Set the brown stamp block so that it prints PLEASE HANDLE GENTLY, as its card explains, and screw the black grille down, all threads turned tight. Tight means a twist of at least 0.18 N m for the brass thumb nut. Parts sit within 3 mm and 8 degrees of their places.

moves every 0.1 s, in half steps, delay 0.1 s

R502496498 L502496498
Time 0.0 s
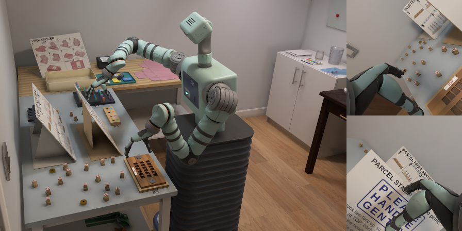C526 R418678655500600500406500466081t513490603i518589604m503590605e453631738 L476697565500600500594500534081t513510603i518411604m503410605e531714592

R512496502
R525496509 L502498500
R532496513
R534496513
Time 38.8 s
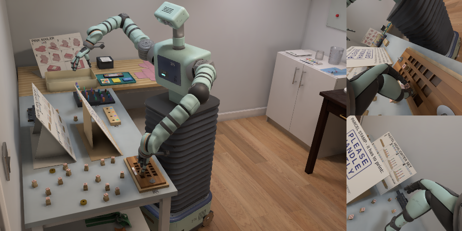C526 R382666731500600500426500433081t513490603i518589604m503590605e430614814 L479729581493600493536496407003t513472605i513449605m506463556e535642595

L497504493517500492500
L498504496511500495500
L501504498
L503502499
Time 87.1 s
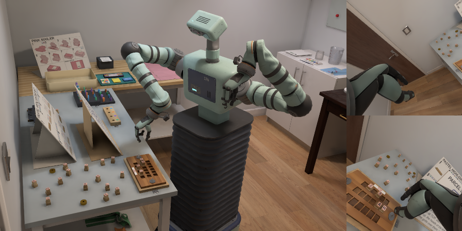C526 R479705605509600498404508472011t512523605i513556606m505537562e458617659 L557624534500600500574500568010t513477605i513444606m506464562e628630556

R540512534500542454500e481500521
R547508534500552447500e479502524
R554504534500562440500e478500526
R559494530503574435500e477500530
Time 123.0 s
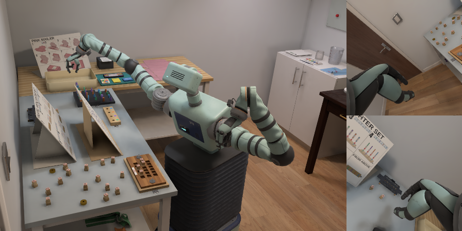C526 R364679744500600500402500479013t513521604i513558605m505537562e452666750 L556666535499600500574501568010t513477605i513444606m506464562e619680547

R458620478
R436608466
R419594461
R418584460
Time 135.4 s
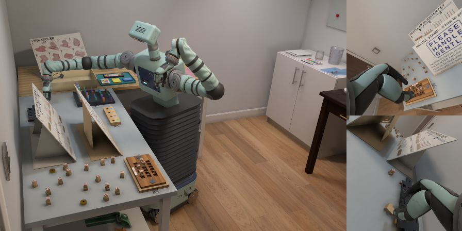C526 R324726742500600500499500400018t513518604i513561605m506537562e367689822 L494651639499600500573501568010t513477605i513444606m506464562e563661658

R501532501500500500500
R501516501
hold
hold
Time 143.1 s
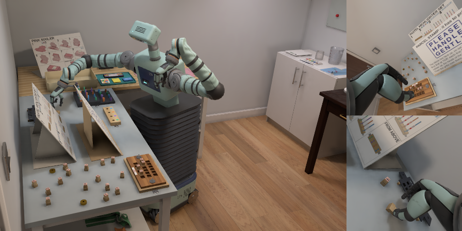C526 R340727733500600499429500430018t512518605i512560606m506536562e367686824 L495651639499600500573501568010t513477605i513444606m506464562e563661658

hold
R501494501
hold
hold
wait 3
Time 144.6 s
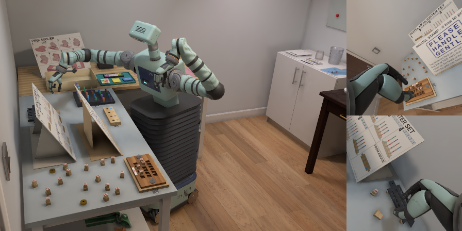C526 R340704733500600499429500430015t512520605i512558605m506536562e366675822 L495651639499600500573501568010t513477605i513444606m506464562e563661658

R500496503
hold
hold
hold
R504500501500498497500
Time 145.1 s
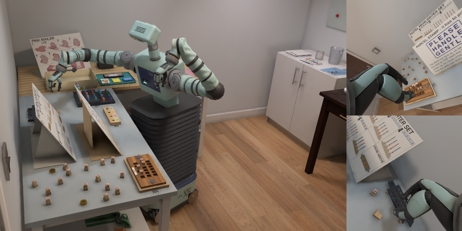C526 R340703733500600499429500430015t512520605i512558605m506536562e366675822 L495651639499600500573501568010t513477605i513444606m506464562e563661658

R511510502501492487500e500494503
R521524506496484472500e502484510
R529530510487480455500e507480525
R525518512474482446500e510476531
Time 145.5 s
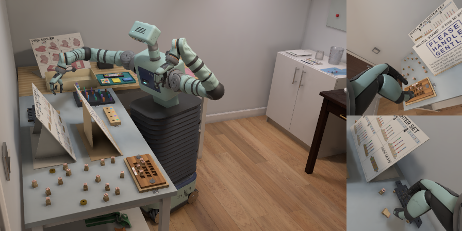C526 R344708733515599498435509424015t512520605i512558605m506536562e366673824 L495651639499600500573501568010t513477605i513444606m506464562e563661658

R503498511460494449500e511474532
R475480512453508459500e513472531
R453470516455520472500e512478528
R448472518465522484500e509484519
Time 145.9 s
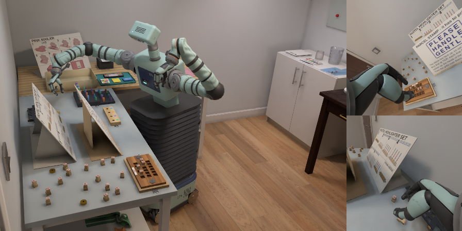C526 R343706734546584471439506421015t512520605i512558605m506536562e369667831 L494651640499600500573501568010t513477605i513444606m506464562e563661658

R468486514480516492500e503496508
R489492506e502502504
R499496501e500502500
hold
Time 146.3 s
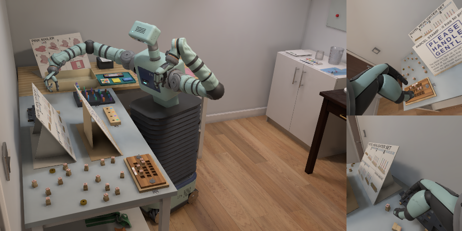C526 R337704736547577457432500426015t512520605i512558605m506536562e371664835 L494651640499600500573501568010t513477605i513444606m506464562e563661658

hold
R503526503
R504558501
R501580501
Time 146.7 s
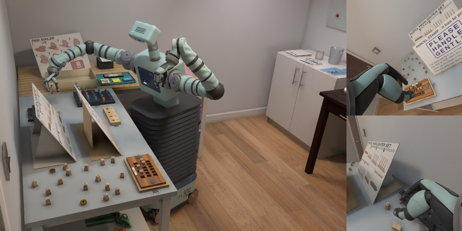C526 R337708736547577457432500426015t512520605i512558605m506536562e371665835 L495651640499600500573501568010t513477605i513444606m506464562e563661658

R501588501
R501580501
R501566501
R503550503
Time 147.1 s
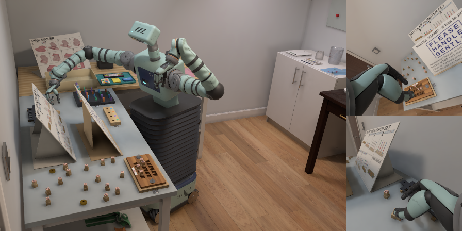C526 R337726736548577457433500426015t512520605i512558605m506536562e369674833 L494651639499600500573501568010t513477605i513444606m506464562e563661658

R501534501
R501516501
hold
hold
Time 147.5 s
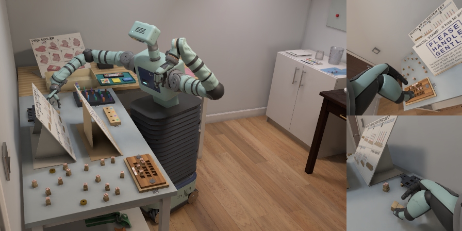C526 R337733736547577457432500426015t512520605i512558605m506536562e369679832 L494651640499600500573501568010t513477605i513444606m506464562e563661658

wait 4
R501510501e498504493
R500524503
R500524503
R503518503
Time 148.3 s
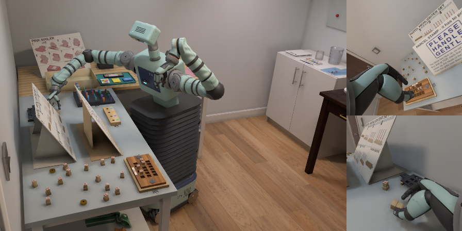C526 R337736736547577457432500426015t512520605i512558605m506536562e369680831 L495651640499600500573501568010t513477605i513444606m506464562e563661658

R501506501
R501498501
hold
R501498501500502500500
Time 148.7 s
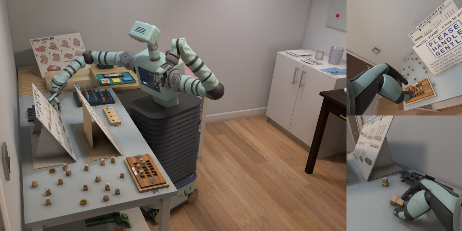C526 R337739736547577457432500426015t512520605i512558605m506536562e369681831 L494651640499600500573501568010t513477605i513444606m506464562e563661658

hold
hold
hold
Rt500505500i500496500
hold
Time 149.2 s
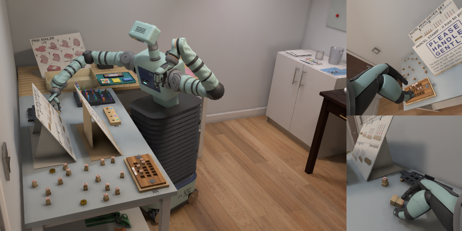C526 R337739736547577456432500427015t512520605i512558605m506536562e369681831 L494651640499600500573501568010t513477605i513444606m506464562e563661658

Rt500505500i500496500
Rt500505500i501496500
Rt500505500i501496500
Rt500505500i501496500
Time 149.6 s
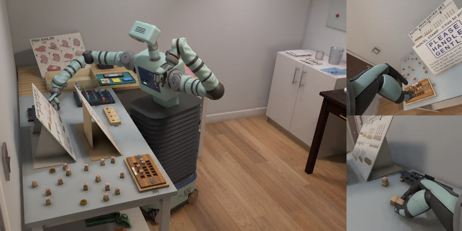C526 R337739736547577456432500427006t513526605i513553605m506536562e369681831 L494651640499600500573501568010t513477605i513444606m506464562e563661658

Rt500505500i500496500
Rt500503499i500498499
Rt500505498i500495498m500500498
Rm500500497
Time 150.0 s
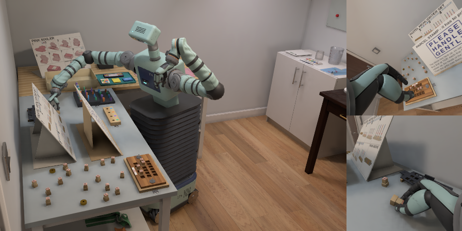C526 R337739736547577456432500427003t513528605i513552605m506536562e369681831 L495651640499600500573501568010t513477605i513444606m506464562e563661658

R501480501i501495499
R501452501t500505499m500500498
R503432500505498513500m500500498
R507426498514496532500
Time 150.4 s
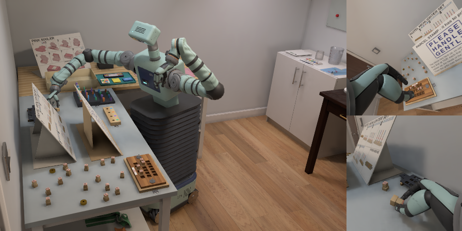C526 R337732736546577457432500427003t513528605i513551605m506537559e369678832 L494651640499600500573501568010t513477605i513444606m506464562e563661658

R511442497526492551500
R514472494535488565500e499436483
R515490492541486573500e495464473
R514494491545484577500t500506498i500494498
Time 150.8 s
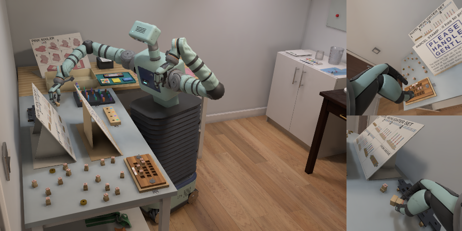C526 R338724736512597478440489421003t513528605i513551605m506537558e370664832 L495651640499600500573501568010t513477605i513444606m506464562e563661658

R511496491550486579500m500500499
R511498491551486577500t501506498
R511502491551488572500
R510508493548490563500
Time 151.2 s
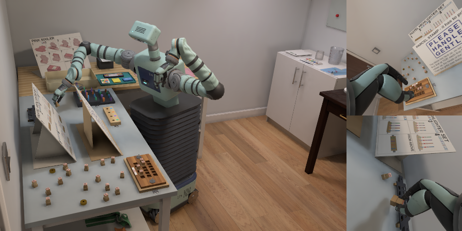C526 R339724735457589511456490411003t513529604i513551605m506537557e367663824 L494651639499600500573501568010t513477605i513444606m506464562e563661658

R510520495539492549500e488524437
R507540498525496529500
R501548501512500514500t500505499i500496499
R500542503
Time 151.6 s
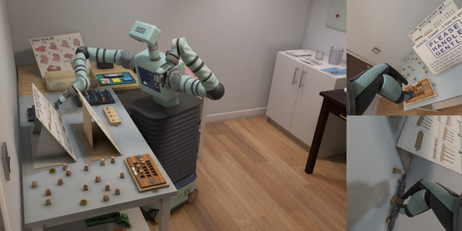C526 R339729734431567528462499407003t513529604i513551605m506537557e364669812 L495651639499600500573501568010t513477605i513444606m506464562e563661658

R503526503
R504512501
R504502501
R504500501
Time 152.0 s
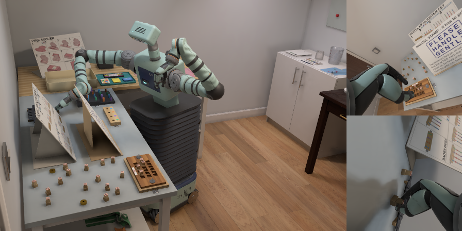C526 R340735734431566528462499408003t513529605i513551605m506537557e364673809 L495651639499600500573501568010t513477605i513444606m506464562e563661658

R504500501
hold
hold
R501498501
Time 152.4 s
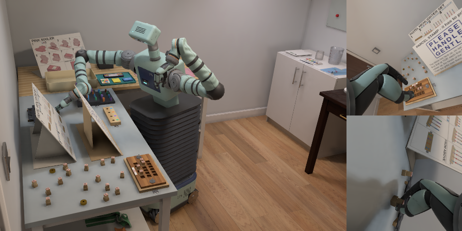C526 R340735734431566528462500408003t513529605i513551605m506537557e364673809 L495651639499600500573501568010t513477605i513444606m506464562e563661658

hold
Rt500503499i500497499
Rt500501500i500499500
Rt500499500i500501500
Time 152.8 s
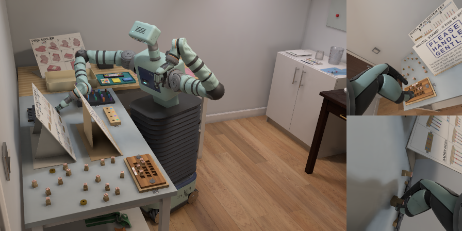C526 R340735734431566528462500408003t512528605i513552605m506537557e364673809 L495651639499600500573501568010t513477605i513444606m506464562e563661658

Rt500498500i500502500
Rt500498500i500502500
Rt500497500i500503500
Rt501495500i500503500m500500502
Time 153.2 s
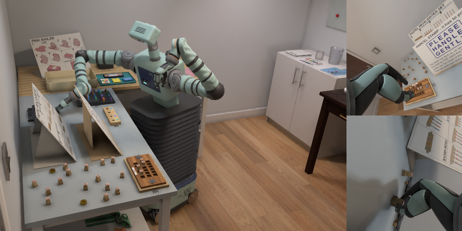C526 R340735734431566528462500408006t512526605i513554605m506537557e364674809 L495651639499600500573501568010t513477605i513444606m506464562e563661658

Rm500499503
hold
Rt500499500m499500502
R500496503m499500502
R500492503
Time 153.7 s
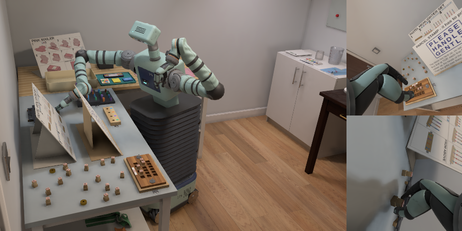C526 R340735734431566528462500408012t513522605i513556605m506536560e364673809 L495651639499600500573501568010t513477605i513444606m506464562e563661658

R501486501m500500502
R501480501m500501501
R501474501m500501501
R500466503
